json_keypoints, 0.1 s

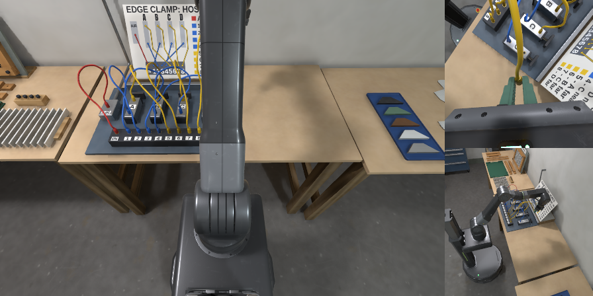R 653 -15 1117, -19 23 -95, 74 68 2, 12. Base. Head 0 55. Camera -95 0 1514, 57 0 -82, 0 -100 0
{"arm": {"points": [675.4, -42.6, 1231.7, 640.7, -25.6, 1117.0, 664.5, -3.7, 1117.6]}, "base": [0.0, 0.0, 0.000], "head": [-0.001, 0.960]}

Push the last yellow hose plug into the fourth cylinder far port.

{"arm": {"points": [680.1, -24.8, 1197.1, 636.8, 11.0, 1090.6, 651.8, 24.2, 1090.9]}, "base": [0.0, 0.1, 0.000]}
